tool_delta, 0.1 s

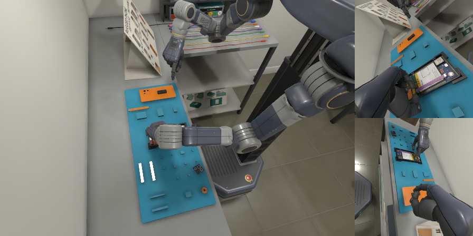R 29 602 710, 10 98 17, -45 20 -87, 0, tips 33 78 94, 28 109 121, 5 40 64, -10 37 59, -22 38 55. L -26 691 369, -3 100 -6, 35 -5 -94, 6, tips 18 -30 107, 18 -60 108, 6 -43 69, -10 -41 62, -21 -40 56. Base. Camera 1518, 4 82 57, 100 -5 0

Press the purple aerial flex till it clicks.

R522547501500499496500t500500500m500499500r500500500l500500501 L501536497501502501498t500497499i500499500m500501502r500500502l500500501 B500500500
